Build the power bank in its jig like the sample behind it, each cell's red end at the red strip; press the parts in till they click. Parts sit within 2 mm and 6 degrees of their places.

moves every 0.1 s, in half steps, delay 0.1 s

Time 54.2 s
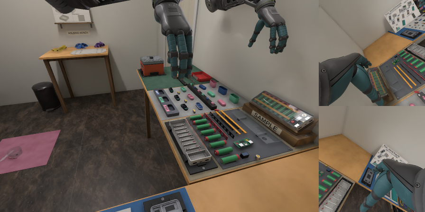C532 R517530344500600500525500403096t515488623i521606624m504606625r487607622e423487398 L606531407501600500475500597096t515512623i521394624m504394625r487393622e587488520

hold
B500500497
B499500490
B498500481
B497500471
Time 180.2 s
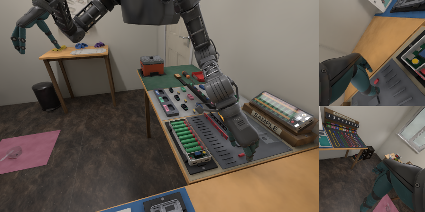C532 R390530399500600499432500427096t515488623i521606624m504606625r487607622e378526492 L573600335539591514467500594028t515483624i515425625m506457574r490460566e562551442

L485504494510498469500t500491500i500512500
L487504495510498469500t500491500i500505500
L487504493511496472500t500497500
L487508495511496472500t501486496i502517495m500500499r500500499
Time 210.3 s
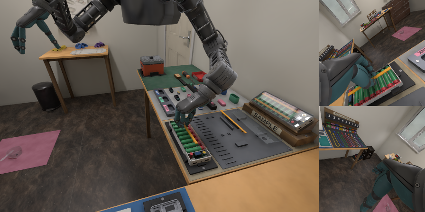C532 R390530399500600499432500427096t515488623i521606624m504606625r487607622e378526492 L526595363496600497596505529005t515464624i523444625m506444625r490459561e575542454

L487510495
L496506499t500496499m500501500r500500499
hold
hold
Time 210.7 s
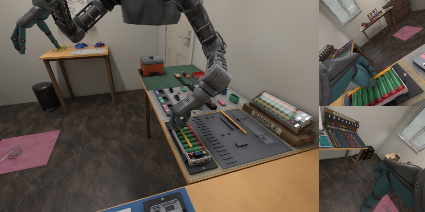C532 R390530399500600499432500427096t515488623i521606624m504606625r487607622e378526492 L524596362496600497595505530005t515464624i523444625m506443626r490459560e574543453

hold
hold
L500506498498500500500
L499510498498502500500
L498510500
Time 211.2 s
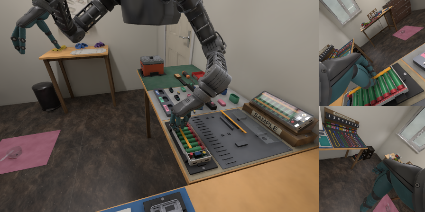C532 R390530399500600499432500427096t515488623i521606624m504606625r487607622e378526492 L524597362496600497596505529005t515463624i523444625m506443626r490459560e574543453

L500508500
L500508500
L500506500
L500504500
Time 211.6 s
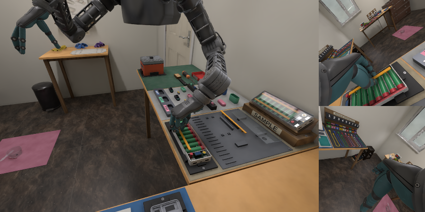C532 R390530399500600499432500427096t515488623i521606624m504606625r487607622e378526492 L524599362496600497596505529005t515463624i523444625m506443626r490459560e573543453

Lt500497499
Lt500499500i500501500m500501500
Lt500501500i500499500m500499500
Lt500503500i500497500m500497500
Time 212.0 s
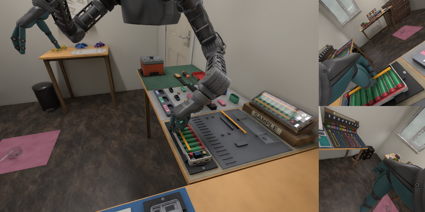C532 R390530399500600499432500427096t515488623i521606624m504606625r487607622e378526492 L524599362496600497596505529006t515464624i523443625m507443626r490459560e573543453

Lt500503500i500496500m500496500
hold
hold
Lm500498500
Li500498500
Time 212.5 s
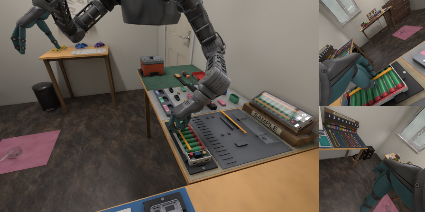C532 R390530399500600499432500427096t515488623i521606624m504606625r487607622e378526492 L524599362496600497596505529012t515467624i523440625m506439625r490459560e573543453

L498498500
L498494500
Le495502505
Lr500500501
Lr500501503
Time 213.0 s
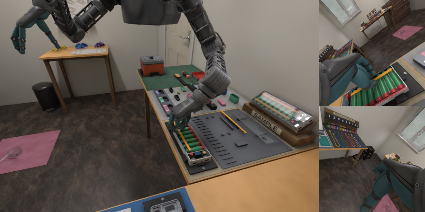C532 R390530399500600499432500427096t515488623i521606624m504606625r487607622e378526492 L524598362496600496596505529014t515467624i523439625m506438625r490459560e573543453

Lr500501504
Lr500501504
L499496496500500498500
L496494491
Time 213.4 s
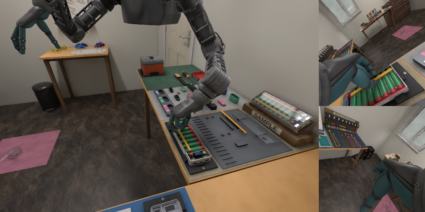C532 R390530399500600499432500427096t515488623i521606624m504606625r487607622e378526492 L524598362496600497596504529014t515467624i523439625m506438625r490460565e573543453

L489496479503502497500r500500501
L485500469503502495500
L487500470503502495500
L493500480
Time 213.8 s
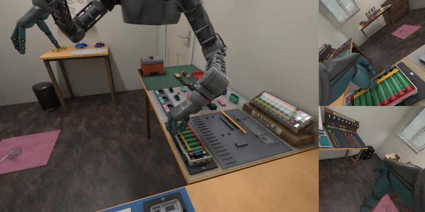C532 R390530399500600499432500427096t515488623i521606624m504606625r487607622e378526492 L522598356499600499596501528014t515467624i523439625m506438625r490460566e573544446

L498504491
L498510500
L500514502
L501520504
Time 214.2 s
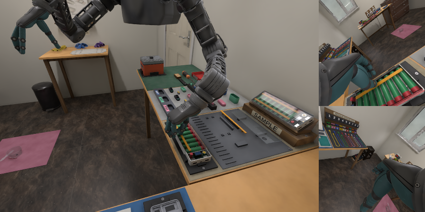C532 R390530399500600499432500427096t515488623i521606624m504606625r487607622e378526492 L522598355500600499596501527014t515468624i523439625m506438625r490460566e572545444

L502526509
L501532511
Lt499501500
L499532512t498502501
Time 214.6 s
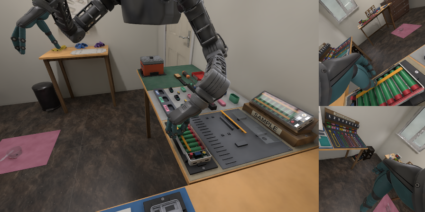C532 R391530398500600499432500427096t515488623i521606624m504606625r487607622e378526492 L522599355501600499596500528012t516466623i523439625m506438625r490460566e572544444

Lt498503501
Lt498503502
L498528510t498504502
L500516506t497504502
L505502503t497505502
L528488511
